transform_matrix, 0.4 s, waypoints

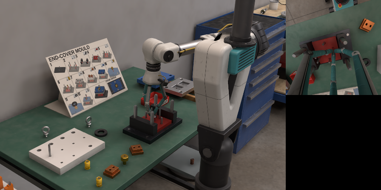R 425 -227 943, 0 0 -100, 71 70 0, 3, tips 0 -8 199, 7 4 199, -6 4 199. Base. Camera -454 1026 1735, 54 -73 -42, -80 -60 3
matrix: -0.702 0.713 -0.001 0.425 0.713 0.702 0.001 -0.227 0.001 0.000 -1.000 0.943; gripper: 0.003; thumb: 0.000 -0.008 0.199; index: 0.007 0.004 0.199; middle: -0.006 0.004 0.199
base: 0.000 0.000 0.000

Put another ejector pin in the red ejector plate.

matrix: -0.702 0.712 0.002 0.425 0.712 0.702 0.000 -0.227 -0.001 0.002 -1.000 0.940; gripper: 0.000; thumb: 0.000 0.000 0.196; index: -0.005 -0.003 0.193; middle: 0.006 -0.001 0.194
